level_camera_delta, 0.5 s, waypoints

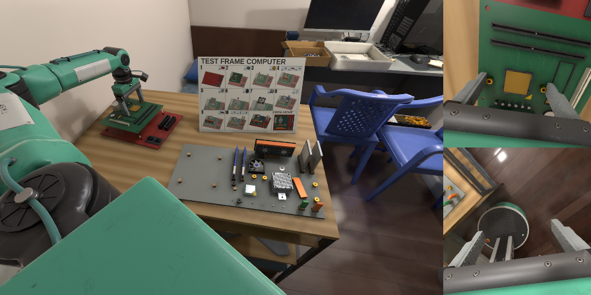R 431 293 65, 0 100 0, 77 0 -64, 110. L -388 503 716, -1 100 0, -32 0 -95, 98. Base. Head 40 47. Camera 577, 0 73 68, 100 0 0

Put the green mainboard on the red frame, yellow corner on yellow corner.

R500500500500500500500 L500511500500500500490 B500500500
